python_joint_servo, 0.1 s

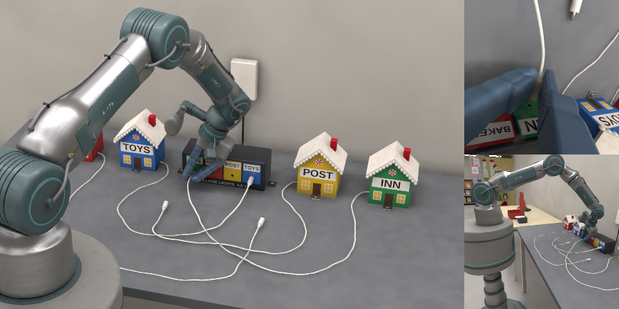R joints 12 63 74 29 55 -38, 670 -29 41, -6 42 -91, -10 90 42, 8. Torso joints 296. Base. Camera -859 -704 1080, 81 30 -51, 35 -94 1
arm.servo_j([0.201, 1.107, 1.291, 0.514, 0.957, -0.660])
arm.gripper.move(0.008)
torso.move(0.296)
base.move(0.000, 0.000, 0.000)

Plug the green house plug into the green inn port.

arm.servo_j([0.196, 1.122, 1.257, 0.510, 0.971, -0.646])
arm.gripper.move(0.000)
